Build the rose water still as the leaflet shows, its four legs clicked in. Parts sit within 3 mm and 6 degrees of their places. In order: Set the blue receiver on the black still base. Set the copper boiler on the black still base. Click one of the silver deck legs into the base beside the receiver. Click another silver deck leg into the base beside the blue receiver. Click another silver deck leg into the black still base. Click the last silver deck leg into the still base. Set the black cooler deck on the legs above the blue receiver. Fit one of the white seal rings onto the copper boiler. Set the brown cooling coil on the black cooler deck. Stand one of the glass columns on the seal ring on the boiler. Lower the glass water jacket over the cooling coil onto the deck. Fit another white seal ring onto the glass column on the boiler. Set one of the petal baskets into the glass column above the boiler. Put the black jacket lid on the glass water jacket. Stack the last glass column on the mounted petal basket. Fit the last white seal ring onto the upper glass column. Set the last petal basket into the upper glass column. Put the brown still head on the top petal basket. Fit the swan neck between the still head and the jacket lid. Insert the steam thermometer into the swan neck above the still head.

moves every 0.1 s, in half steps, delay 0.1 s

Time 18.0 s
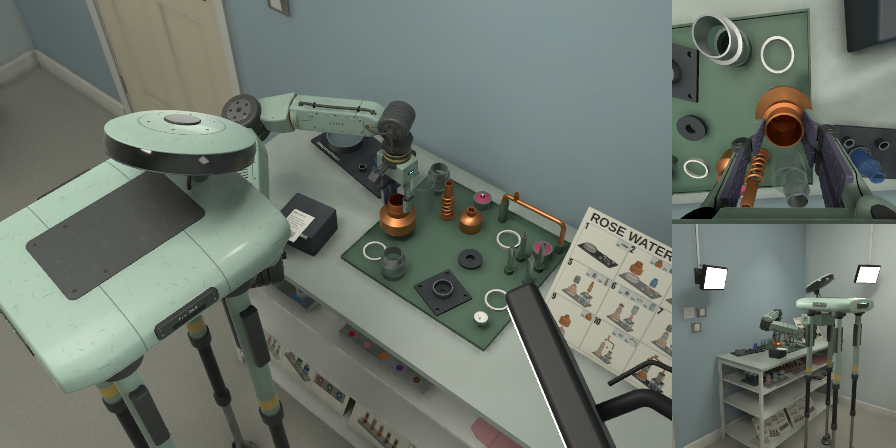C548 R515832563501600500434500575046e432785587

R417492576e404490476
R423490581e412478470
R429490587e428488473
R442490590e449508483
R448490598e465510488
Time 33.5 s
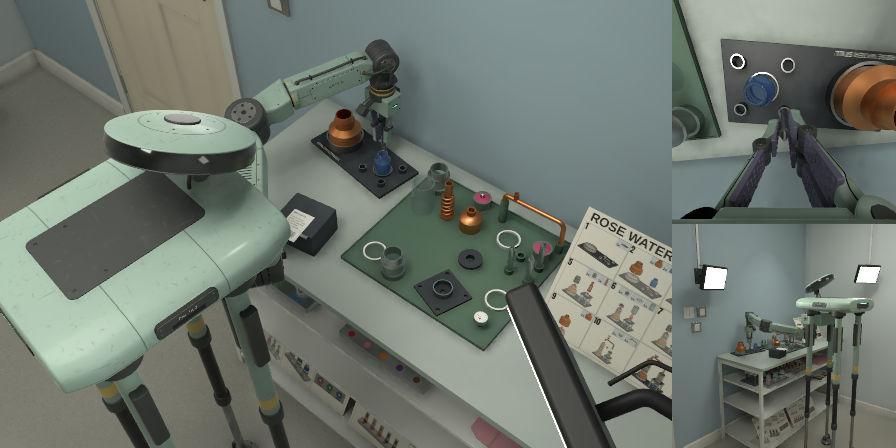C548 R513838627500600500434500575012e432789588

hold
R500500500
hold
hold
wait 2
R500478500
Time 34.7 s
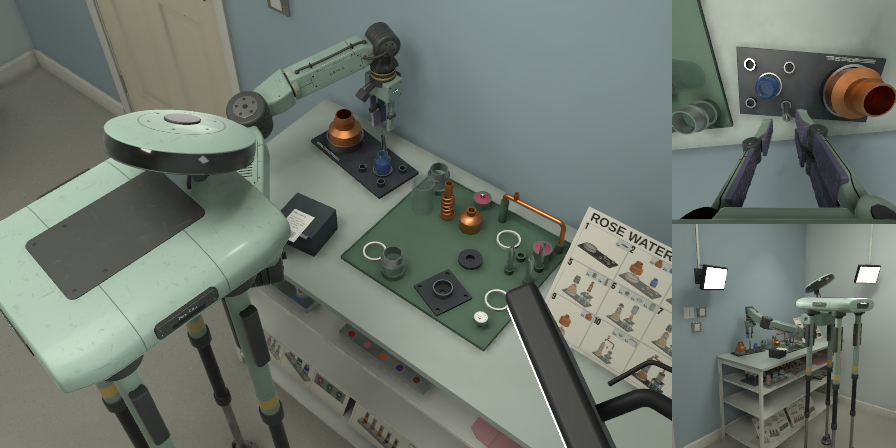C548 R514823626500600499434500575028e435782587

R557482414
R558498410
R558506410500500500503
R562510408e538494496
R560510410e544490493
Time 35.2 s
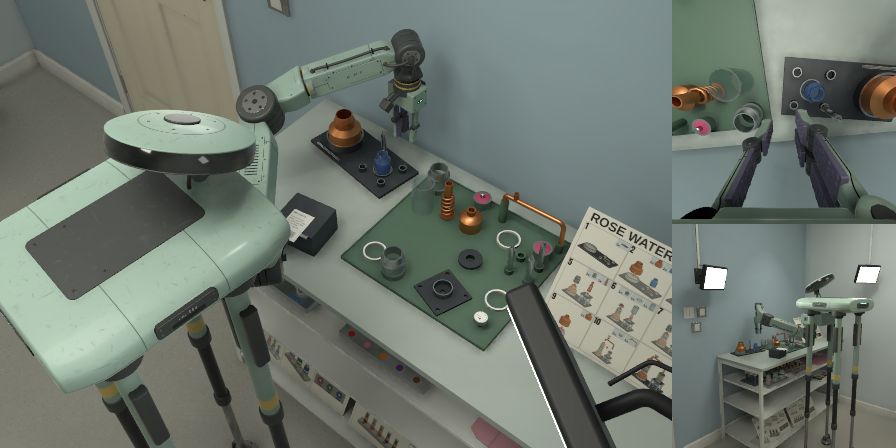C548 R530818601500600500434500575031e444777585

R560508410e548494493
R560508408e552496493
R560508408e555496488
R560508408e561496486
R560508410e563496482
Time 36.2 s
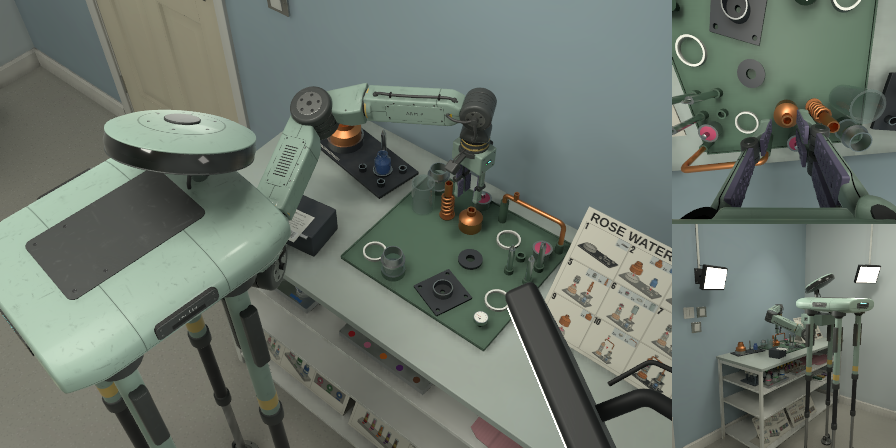C548 R561823554500600500434500575031e475775576

R558508412e569502457
R558508412e569504453
R555508418e563504454
R542506437e546504463
R529504456
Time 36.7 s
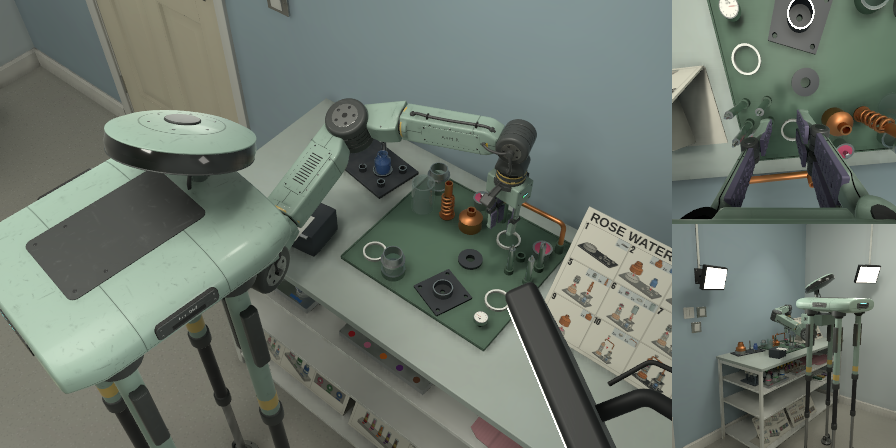C548 R576825530499600500434500575031e494775564

R515502477
R505500492
hold
hold
R500516500
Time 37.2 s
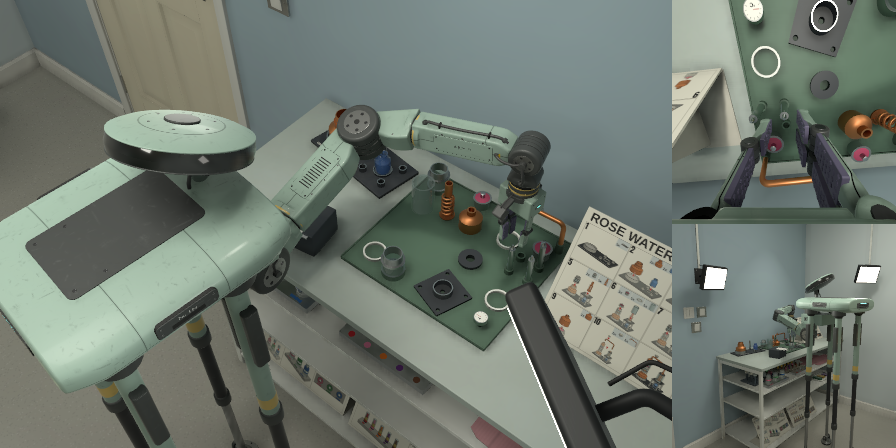C548 R580825524500600500434500575031e499776560

R500532500
R500546500
R500552500e501520508
R500546502e499516508
R500534500e498512506
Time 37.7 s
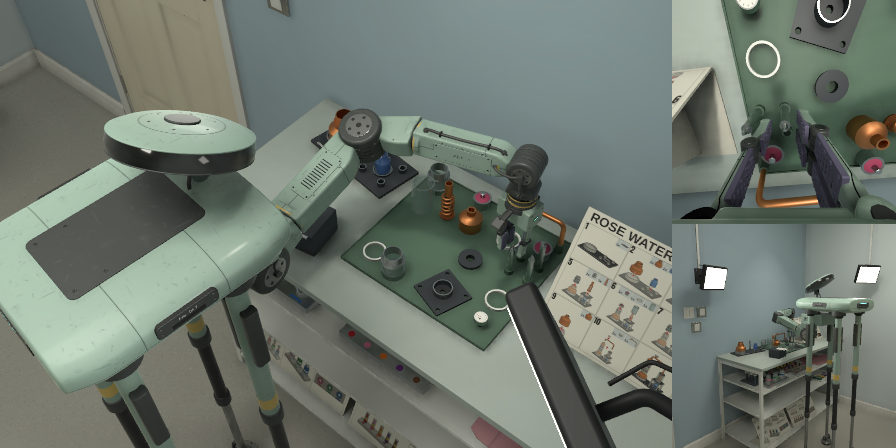C548 R581837524500600500434500575031e499781562

R500516500
hold
R500500500
hold
R500500500500500500469
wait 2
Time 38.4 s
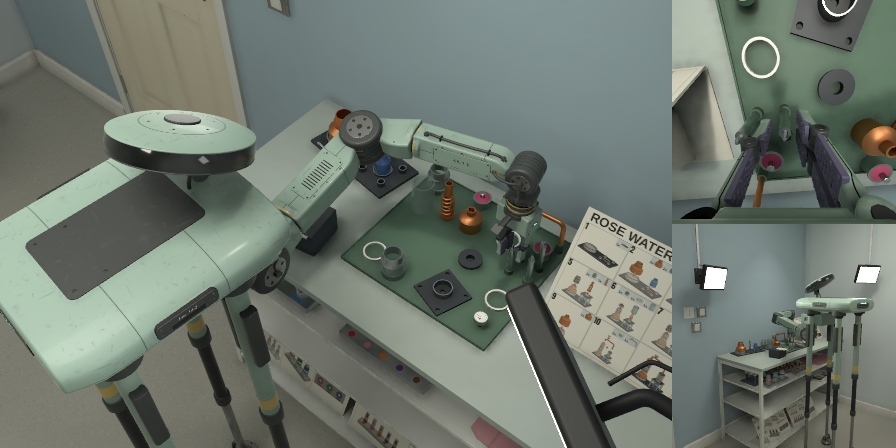C548 R581839524500600500434500575030e499782562

hold
hold
hold
hold
hold
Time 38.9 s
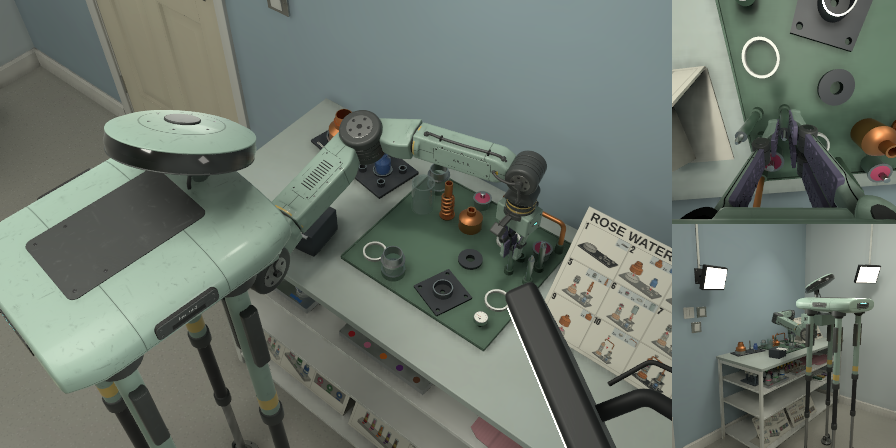C548 R581839524500600500434500575012e499782562

R500498500
R500486500
R500470500
R498460500
R490458505
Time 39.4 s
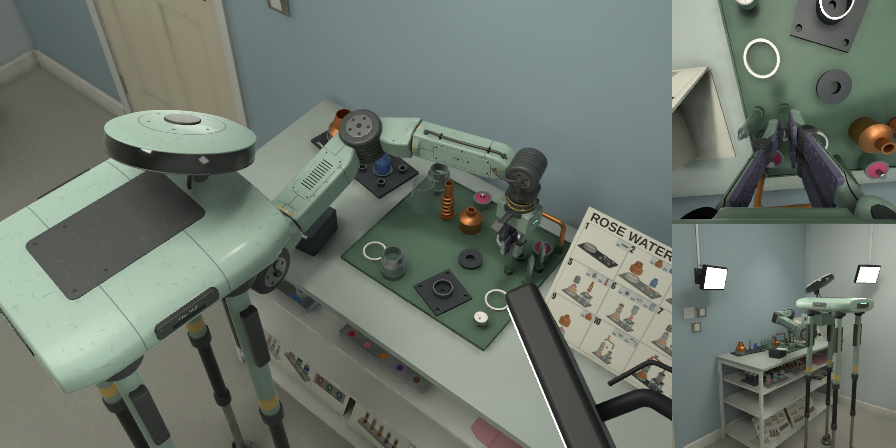C548 R581836524500600500434500575011e499781562

R467460516
R440466530e444474536
R417478542e423476549
R405492546e409488556
R401500549e403494554
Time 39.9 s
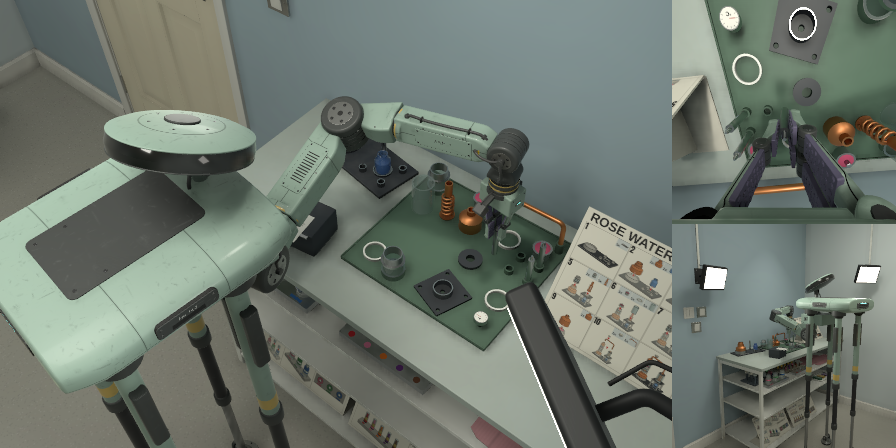C548 R569827530501600500434500575011e487775569

R403502550e405498546
R405504554e402502540
R406504560e398506537
R408502566e398510531
R414502570e399512523
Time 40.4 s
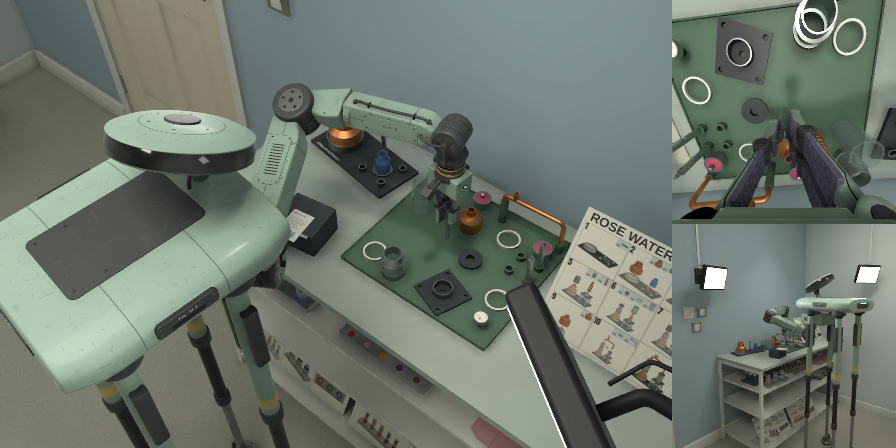C548 R540827546501600500434501575011e455775583

R419504575e401516516
R423502581e404516510
R429502585e414518506
R434502589e420524503
R442502592e432520498
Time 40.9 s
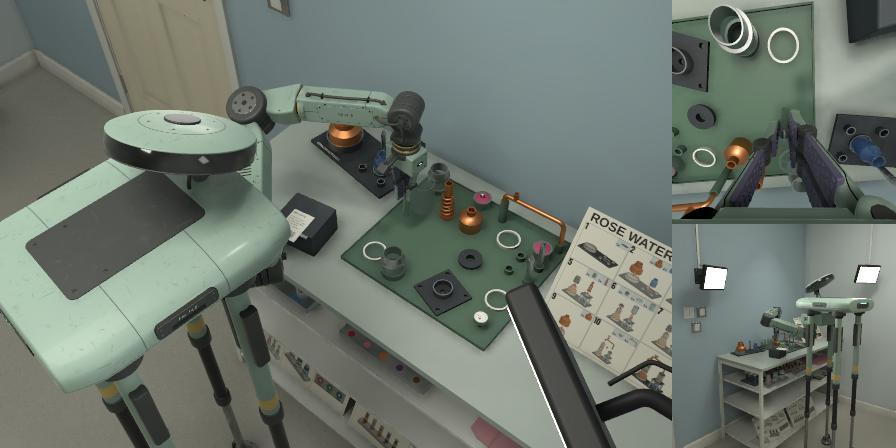C548 R519827568501600499434501575011e429780586

R446504596e442516496
R452504599e452514495
R456502601e462516496
R461502603e474514498
R463502603e480512497
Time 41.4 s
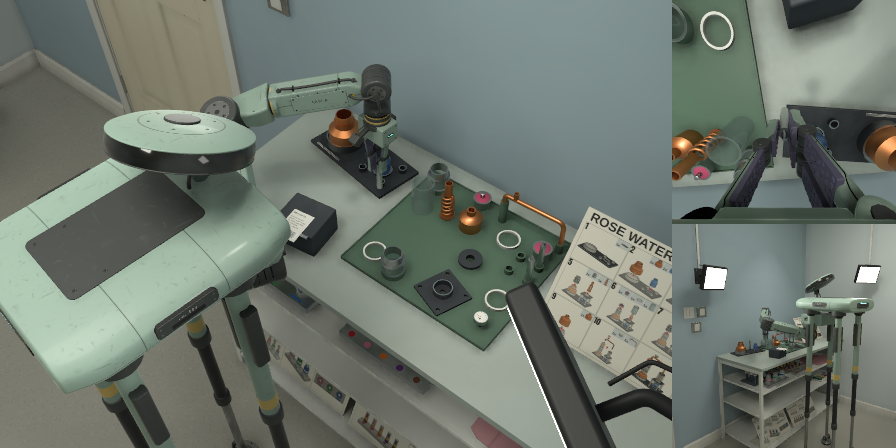C548 R506828594500600499434501575011e417785585

R466506596e486512499
R471512584e492512501
R480522557e496512502
R490528529
R497520512
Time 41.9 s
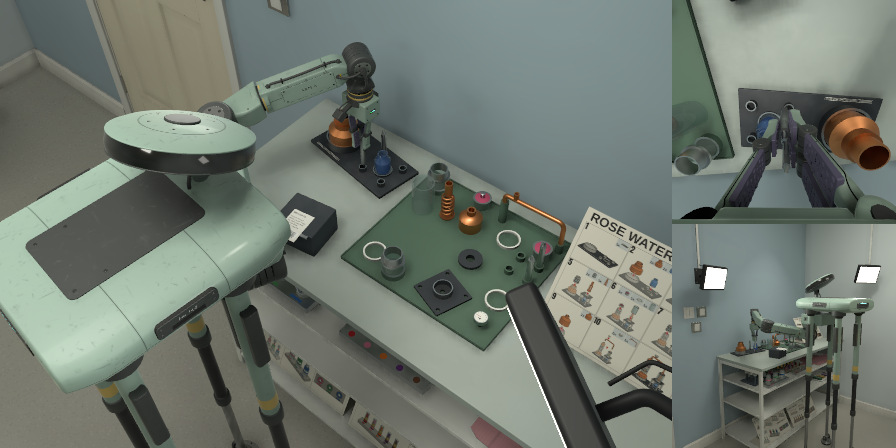C548 R498831614500600499434501575011e415788585

hold
hold
hold
R502500498
R502502496
R502504496
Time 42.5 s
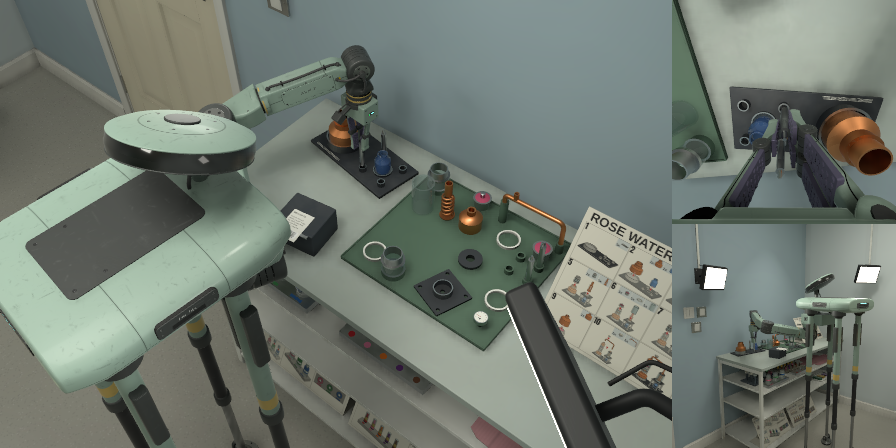C548 R498833616500600500434500575011e415789585

R500508498
R500510500
R500510500
R500510500
R502512498
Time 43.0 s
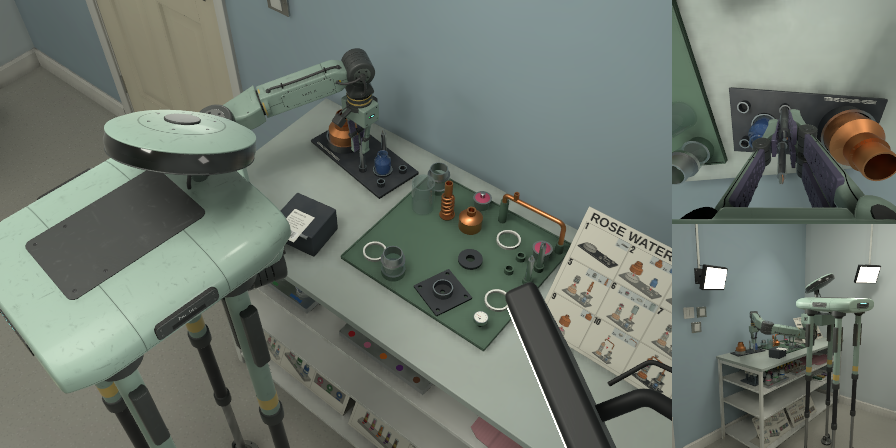C548 R498835615500600500434500575011e414790585

R502512500
R502512500
R500512500
R500514500
R500518500
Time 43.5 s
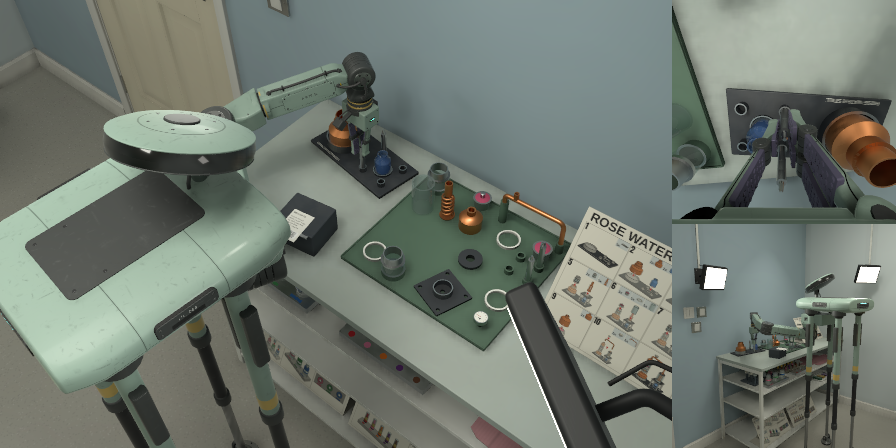C548 R498838615500600500434500575011e414792585

R502522500
R502526498
R502502502
R502502500
hold
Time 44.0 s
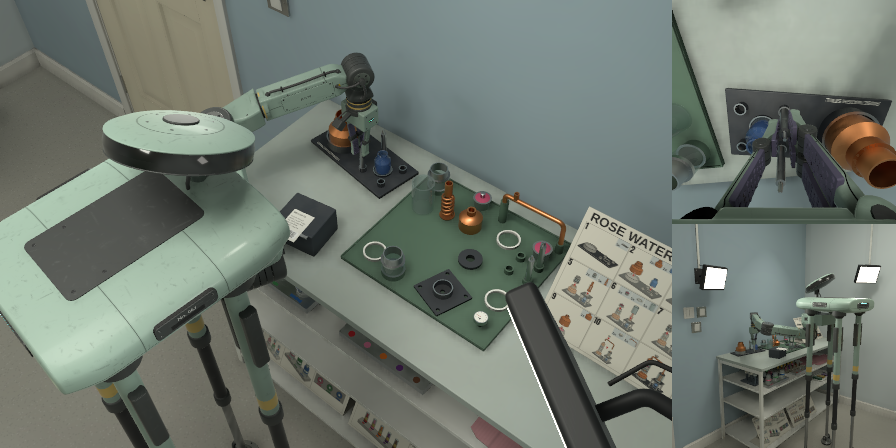C548 R498838616500600500434500575011e414792585

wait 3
R502500498
R502498498
R502496498
hold
hold
R500500500
hold
hold
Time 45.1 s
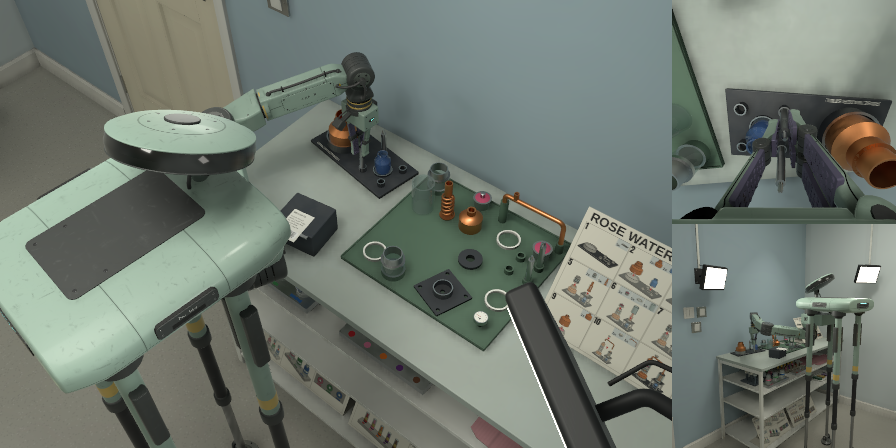C548 R498838616500600500434500575011e414792585

hold
R500500500500500500517
hold
hold
hold
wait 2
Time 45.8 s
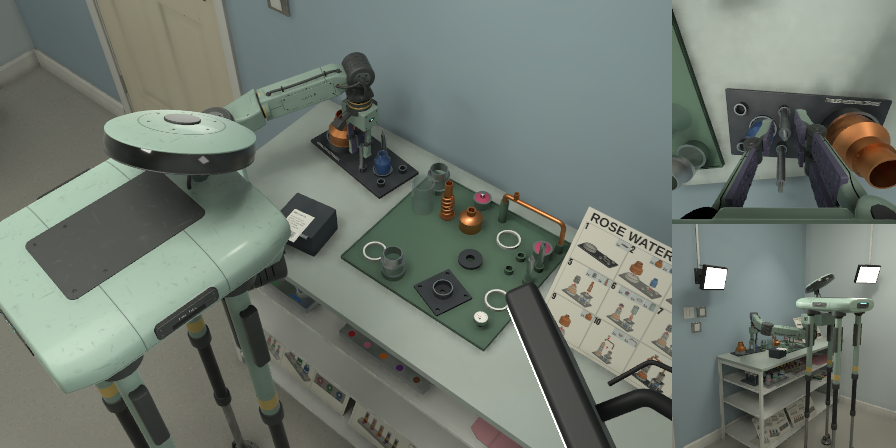C548 R498838616500600500434500575028e414792585

hold
hold
R502476498
R504450498500500500503
R506424496500500500503e509444489
R511414489500500500503e513424483
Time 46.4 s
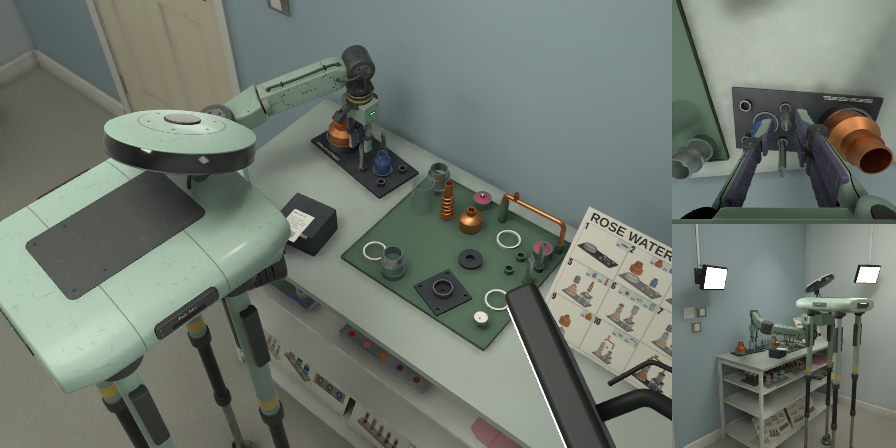C548 R498829615500600500434500575028e415787585

R536426468500500500503e527438488
R562456444500500500503e546464499
R578482431500500500503e556480504
R581496427e561488506
R581504427e565492506
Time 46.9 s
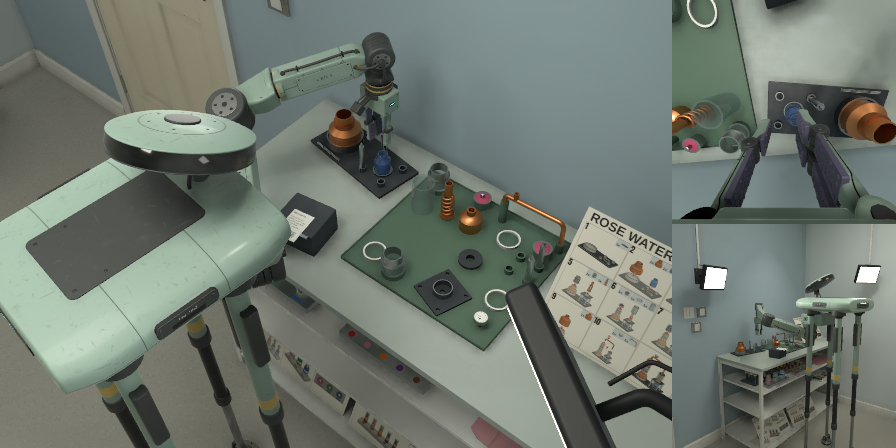C548 R512817603500600500434500575031e424777584

R581508427e569504508
R581510427
R581508427
R581506427
R580508429e577494489
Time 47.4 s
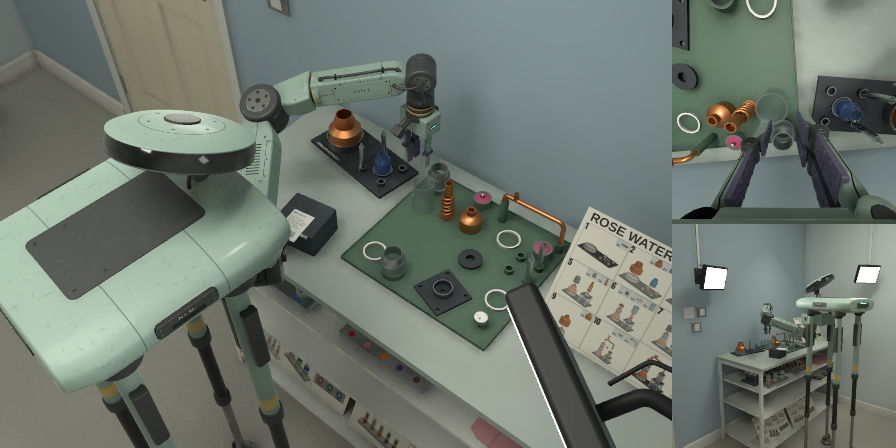C548 R534819582500600500434500575031e444777585

R580508429e579492483
R580506429e581498481
R581508427e583500477
R583508424e586500470
R579508427e584500464
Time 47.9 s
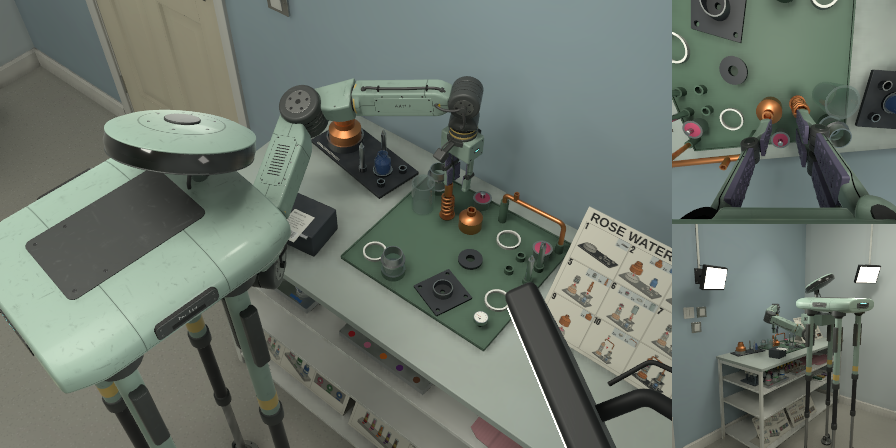C548 R558822561500600500434500575031e471776578

R580508429e585500458
R582508429e583504454
R581508427e583508449
R580508429e580510443
R581508427e580510435
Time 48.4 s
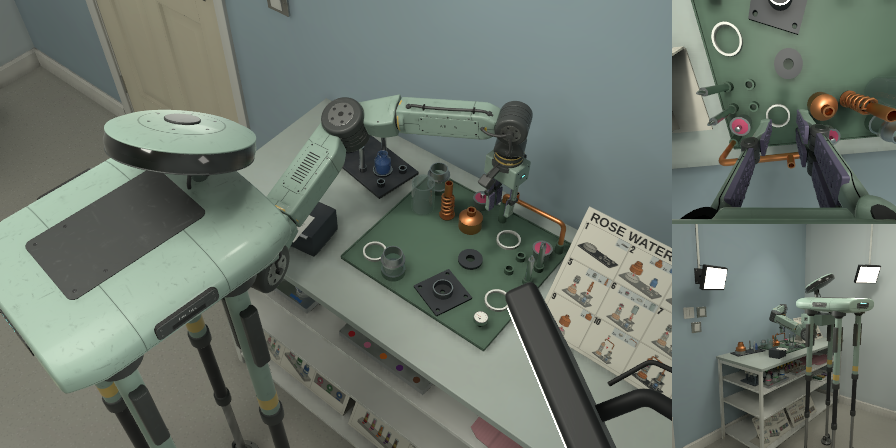C548 R580824541500600500434500575031e495777564

R576508431e576510431
R572506435e568512429
R559506448e552510438
R542504463
R521502483
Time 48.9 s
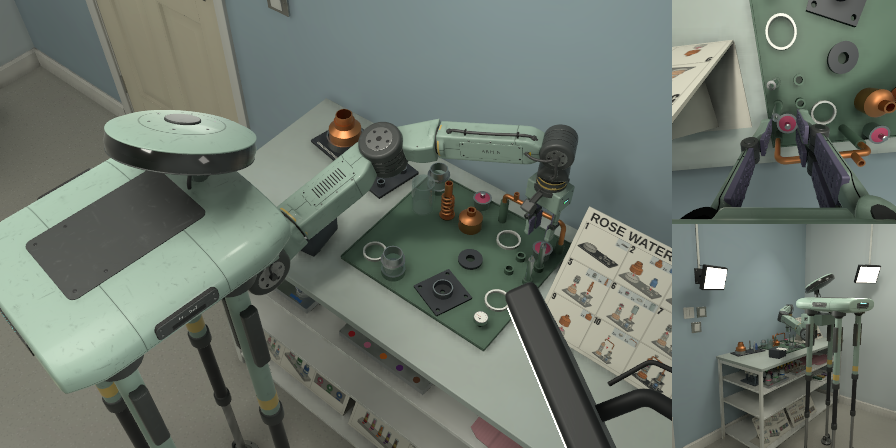C548 R596825526499600500434500575031e509779549

hold
hold
hold
R500514500
R500532500
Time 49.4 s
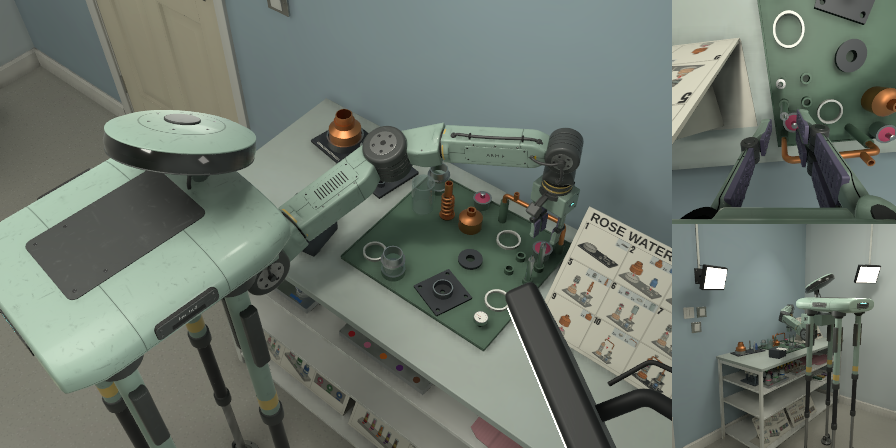C548 R598826525500600500434500575031e512780546

R500548502
R500552502
R500544500
R500532500e500510506
R500518500e500502502
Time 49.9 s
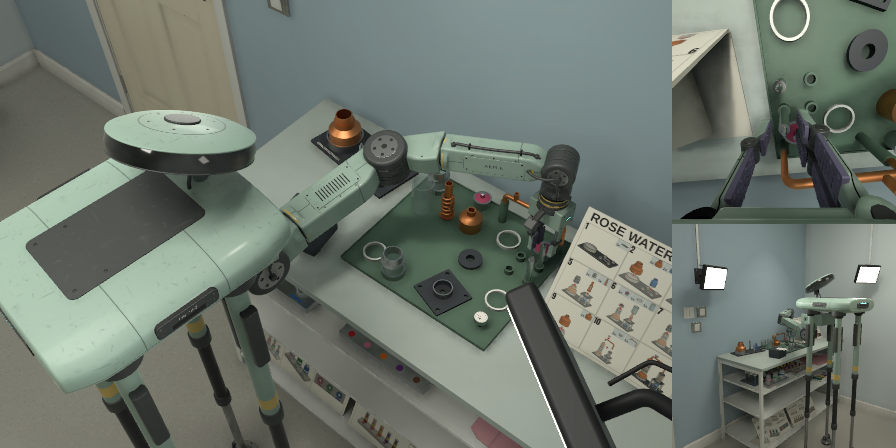C548 R598838525500600500434500575031e511786549

R500506500
hold
hold
R500500500500500500469
R500500500
hold
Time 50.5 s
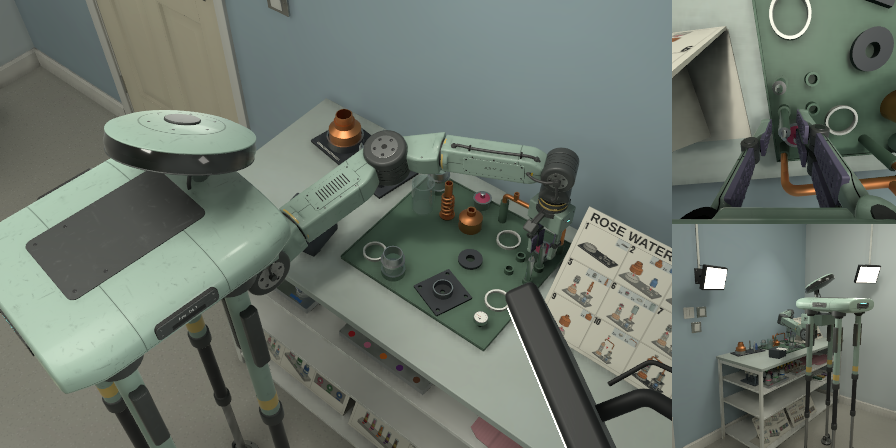C548 R598839525500600500434500575027e511786549

hold
hold
hold
hold
hold
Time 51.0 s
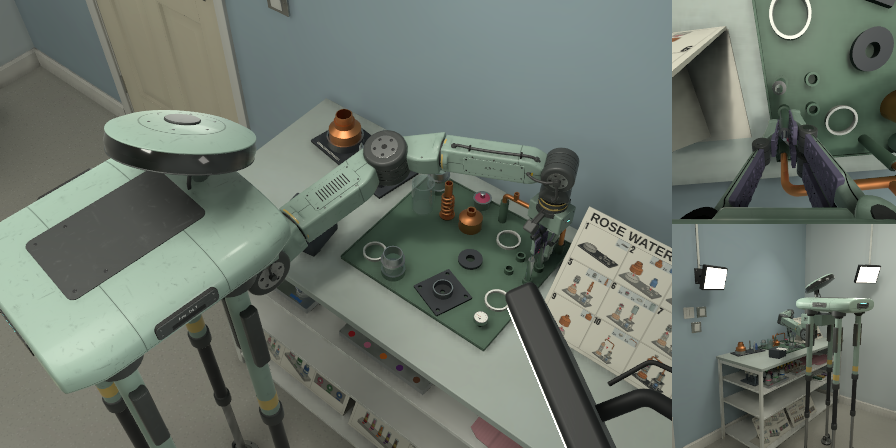C548 R598839525500600500434500575012e511786549

hold
hold
R500490500
R500476500
R500452500
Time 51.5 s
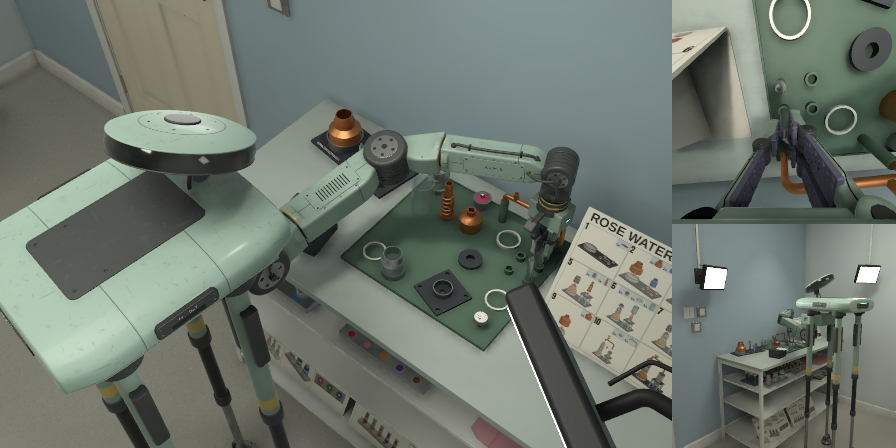C548 R598836525500600500434500575011e511785549

R498430504
R489418519500498500500e491460493
R479416541500494500500e478456507
R466432564500492500500e468464526
R459454579500492502500e458478539
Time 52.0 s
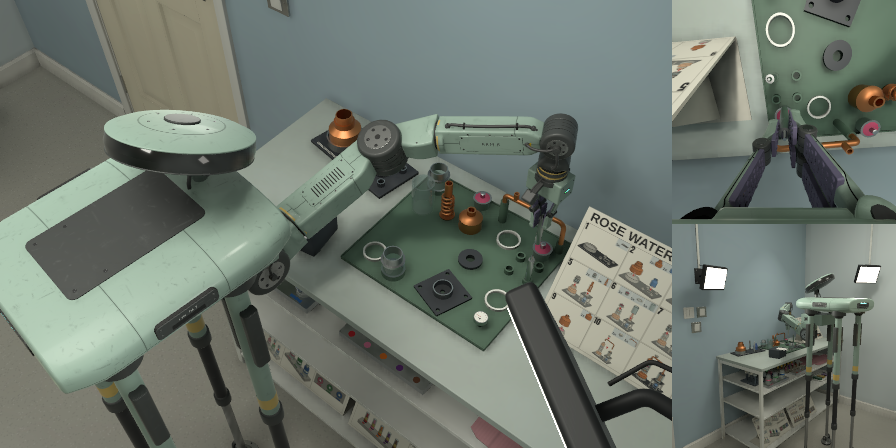C548 R594817533501600500431500573011e507776550

R454472589500492502500e453486547
R452488591500492502500e447490550
R448496596500490500500e443496554
R446500596500490500500e441498552
R444502590500490502500e443498546
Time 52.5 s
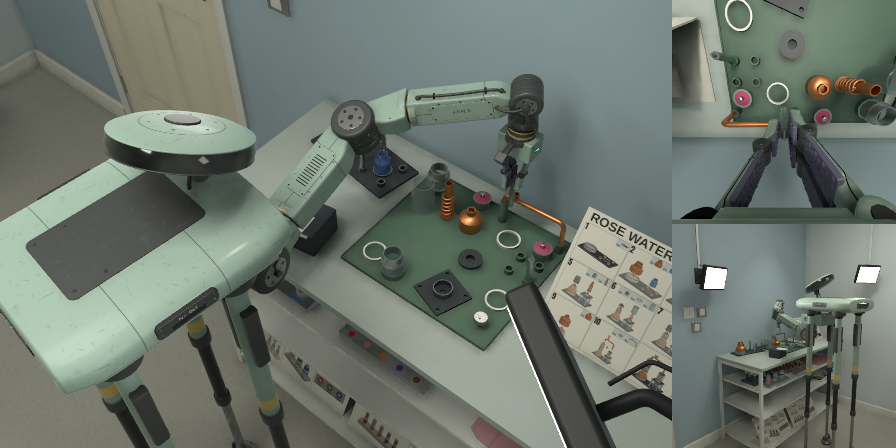C548 R582813555501600500426501567011e496773561

R440502588500490502500e441500544
R437502584500490500500e437500542
R433504583500488500500e434500540
R427502581500488500500e430502539
R427502575498490502500e432500530
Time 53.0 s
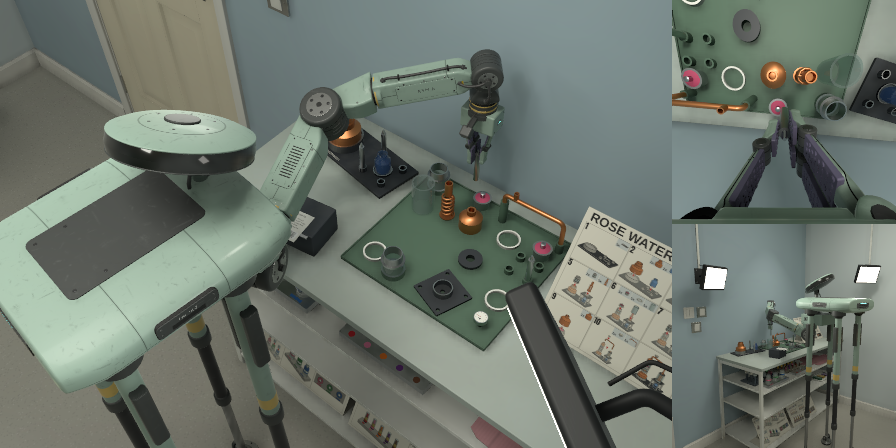C548 R563814581501600500419501559011e474773576

R421504575500488502500e428500529
R418504569500488502500e425500525
R418506567500490500500e425502523
R418510565500492500500e425504519
R420520561500492502500e427510515
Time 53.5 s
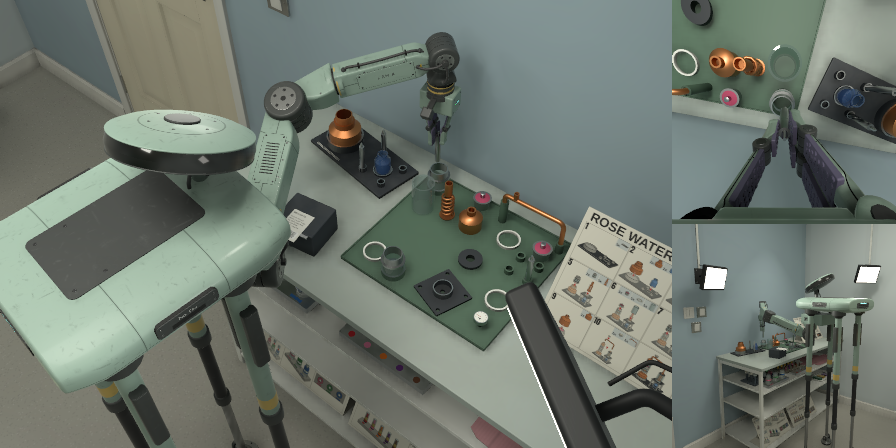C548 R541815600501600500414501551011e454774582

R420534561500492502500e431518515
R433550552498492502500e441524514
R452564537498494500500e455530513
R469566522500496500500
R487550509
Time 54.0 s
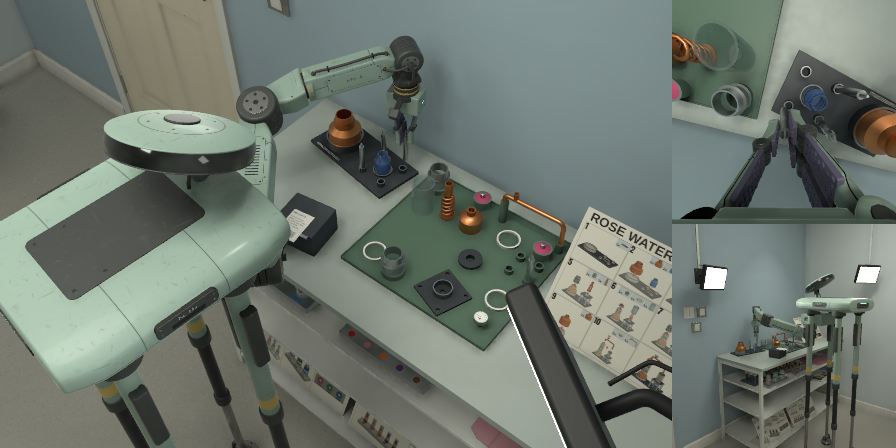C548 R525828612500600499411501545011e441779586

R496532502
R500514500500498500500
hold
hold
hold
hold
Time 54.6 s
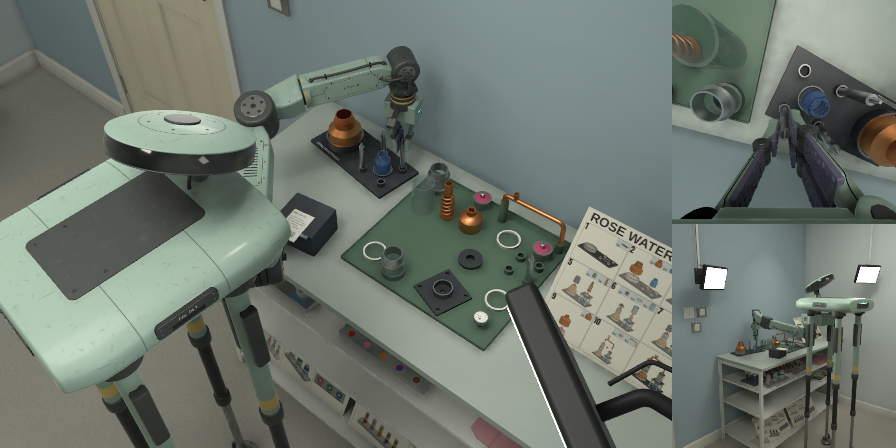C548 R524833612500600499410501544011e438783587

R500500500
R500504500
R500508500
R500512500
R500512500
R500510500
R500510500
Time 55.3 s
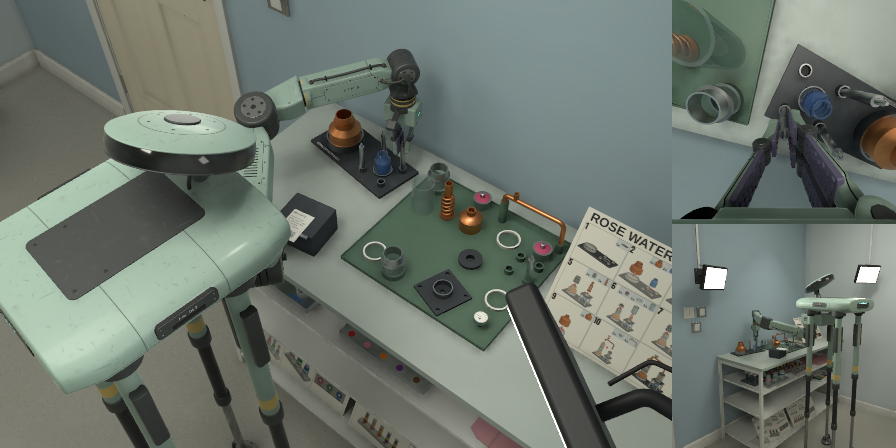C548 R524836612500600500410500544011e438784587

R500512500
R500512500
R500510500
R500514500
R500518500
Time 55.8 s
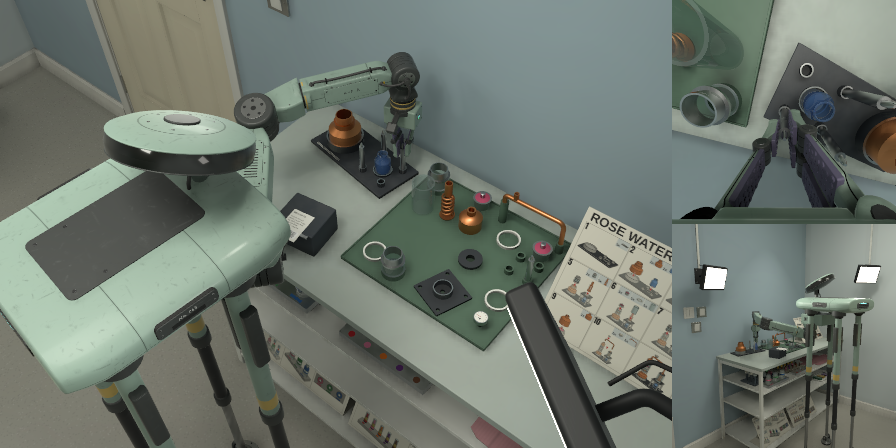C548 R524838612500600500410500544011e438785588

R500524500e496502500
R500526500
R502502502500500500500
hold
hold
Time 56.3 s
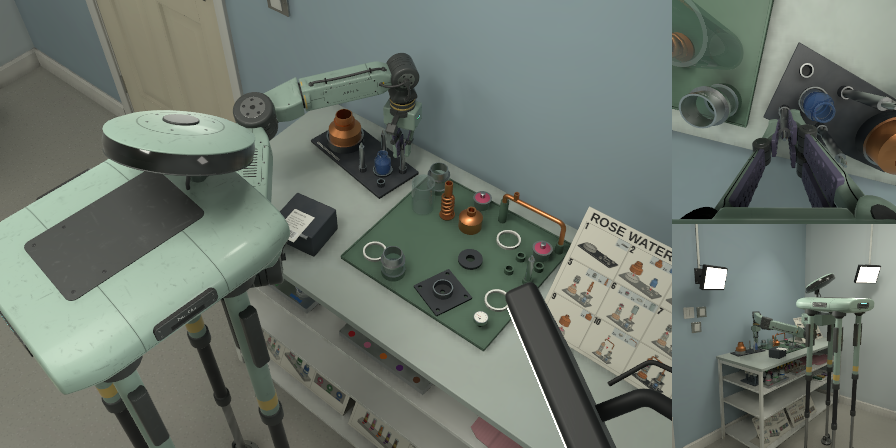C548 R524838612500600500410500544011e438785587

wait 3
R500502502500500500500
R500500500
R500498500
hold
hold
R500496502
R500494502
hold
hold
R500500500
hold
hold
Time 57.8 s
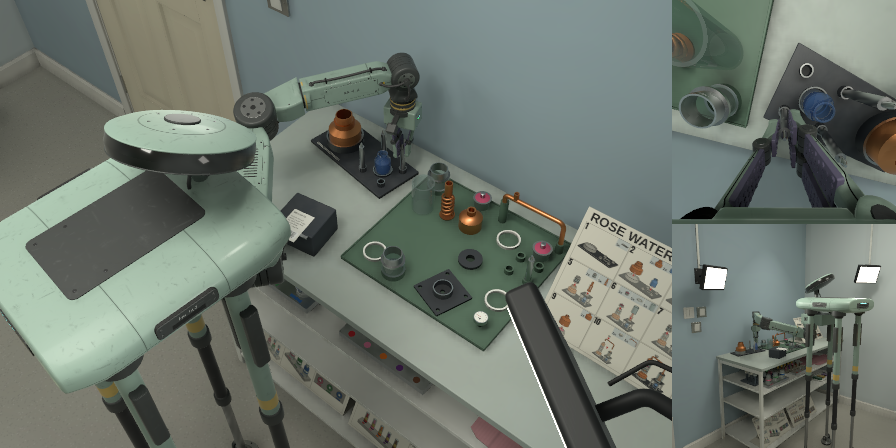C548 R524838612500600500410500544011e438785587

hold
R500500500500500500517
hold
hold
hold
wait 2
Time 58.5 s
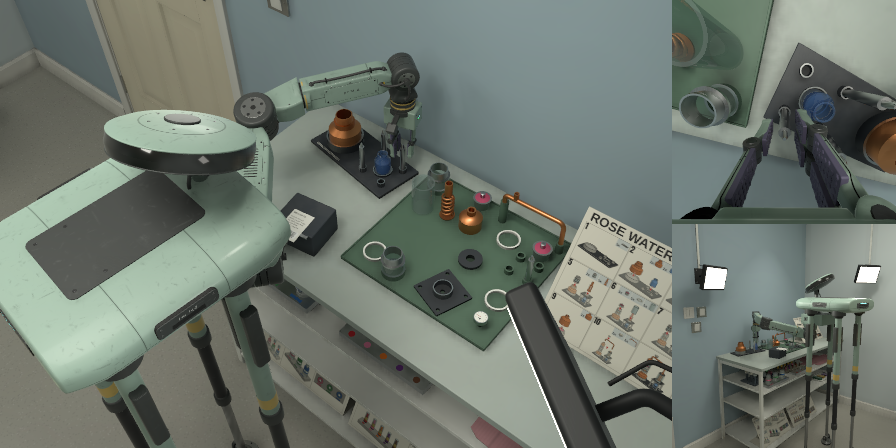C548 R524838612500600500410500544028e438785587

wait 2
R500476500
R500454500500500500503
R502440498500500500503
R507440490500500500503e515468491
R526448464e523466488
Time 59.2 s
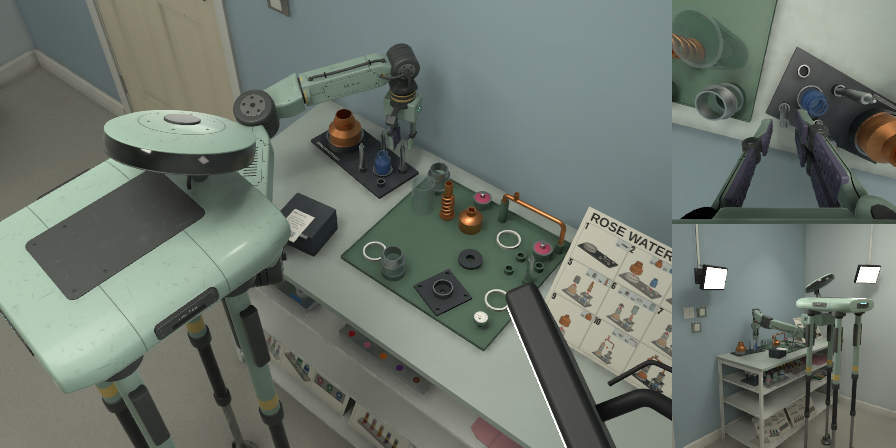C548 R525828612501600500410501544031e439780586

R542462439e533472490
R553480422e540482491
R559494414e544490493
R558502412e548494493
R559504414e550494491
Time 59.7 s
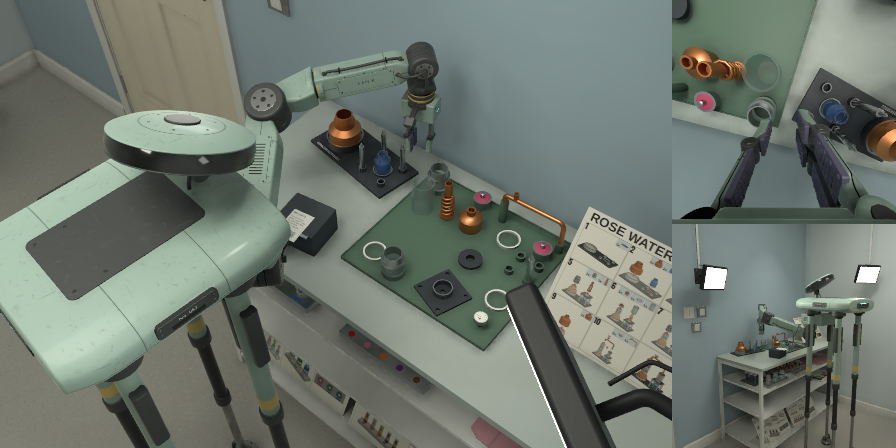C548 R536821596500600500410500544031e447775584

R559506414e555494488
R559506414e557494486
R557506414e559496484
R559504414e563496480
R560504412e567498476
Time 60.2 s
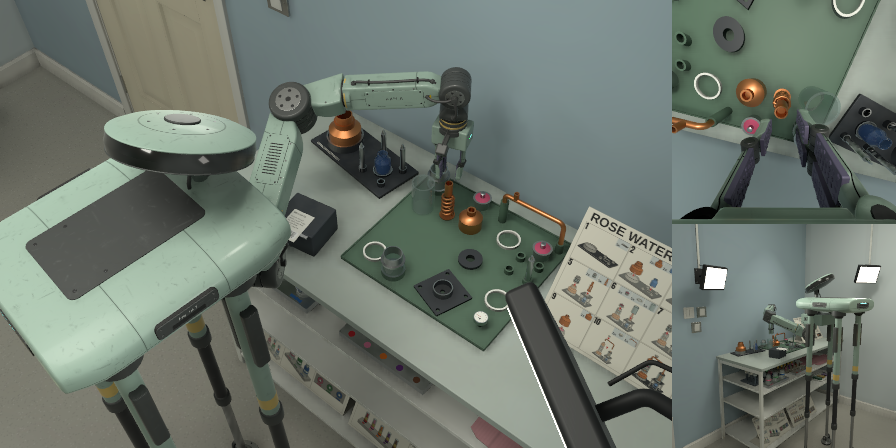C548 R551822572500600500410500544031e462774580

R559506414500500500500e566498472
R557506414e566500470
R557504414e568500466
R559504414e568504462
R560506412e569500453
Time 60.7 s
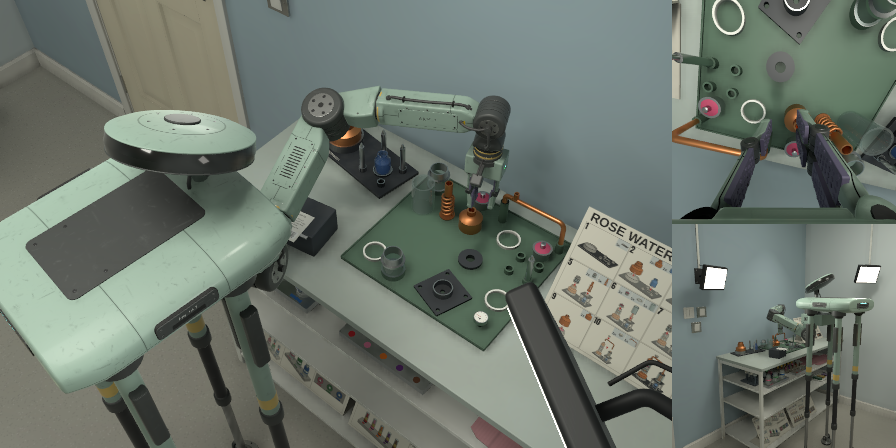C548 R569824546500600500410500544031e485773570

R559506416
R557504414
R555504418
R551504425e556506444
R540504441e541502453
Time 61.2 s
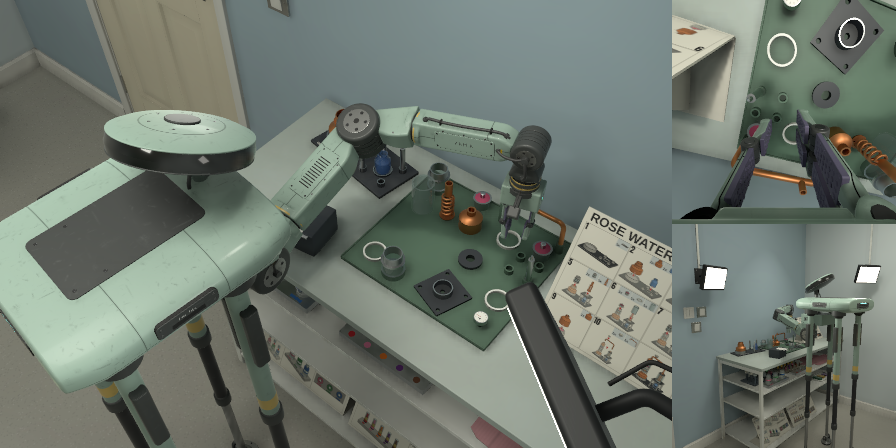C548 R583825525499600500410499544031e500775558

R529502456
R517502477
hold
hold
hold
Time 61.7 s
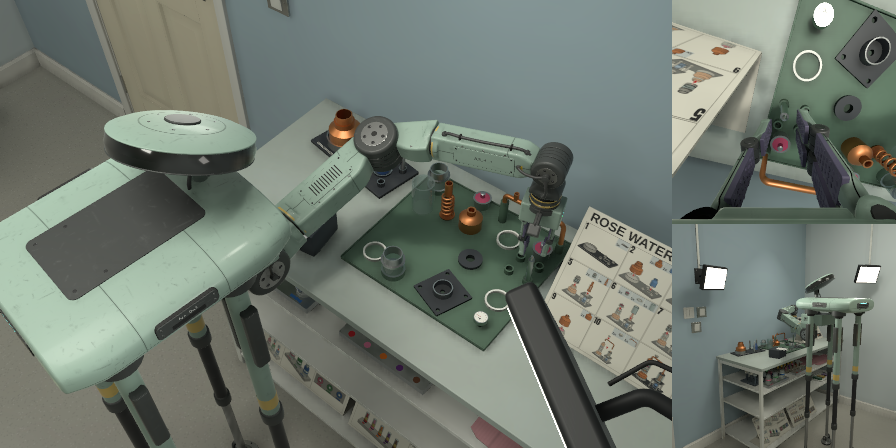C548 R590826515500600500410500544031e507776550

R500514500
R500530500
R498544502
R498550500
R500544500e501514508
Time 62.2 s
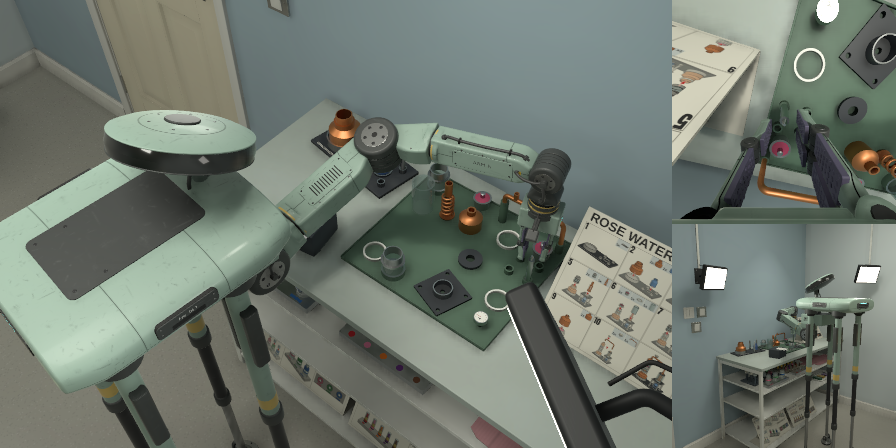C548 R590831516500600500410500544031e507779551

R500532500
R500516500
R500506500
hold
hold
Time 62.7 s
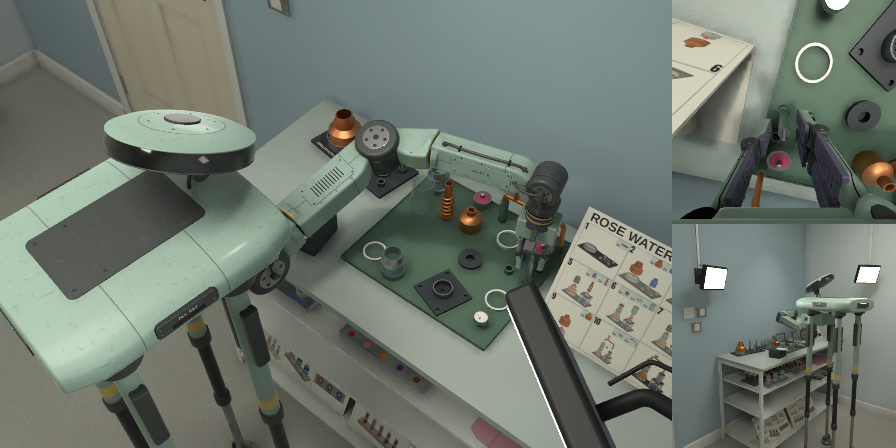C548 R590839516500600500410500544031e507781553

R500500500500500500469
hold
hold
hold
hold
hold
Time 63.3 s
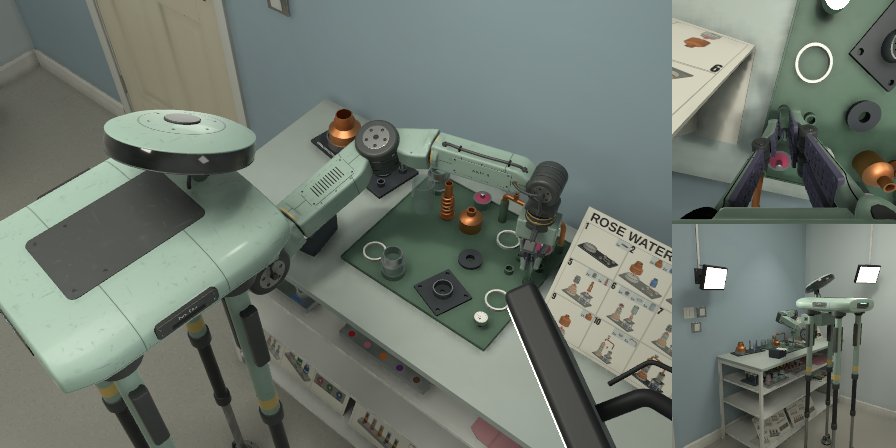C548 R590839516500600500410500544012e507781553

hold
hold
hold
hold
R500494500
